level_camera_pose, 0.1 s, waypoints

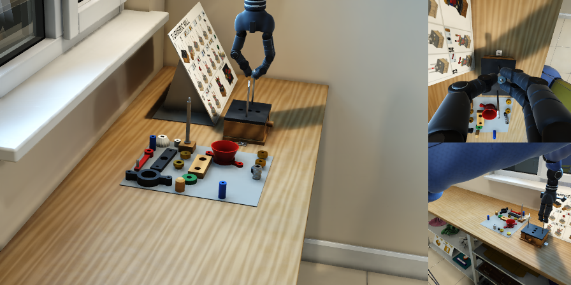R 149 638 1876, 5 100 -2, 98 -6 -20, 3, tips 0 -14 176, 15 10 178, -15 11 178. Base. Camera 814, 2 42 91, 100 -6 0
R537660719505600498598494480003t500500500i500500500m500500500 B500500500

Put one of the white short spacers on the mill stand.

R537664719505600499598495480000t500508497i500495497m500492497 B500499500
